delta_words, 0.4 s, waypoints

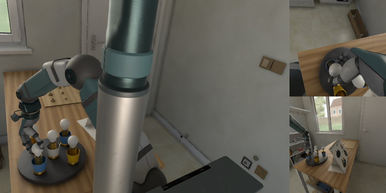R -352 638 695, 54 80 -27, -71 61 35, 53, tips 15 13 125, 22 81 126, 4 80 125. Base. Camera 796, 6 44 89, 99 -14 0

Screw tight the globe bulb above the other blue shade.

R right 1 up 1 near 2 ccw 52 close 1t500499500i500500500m500500500
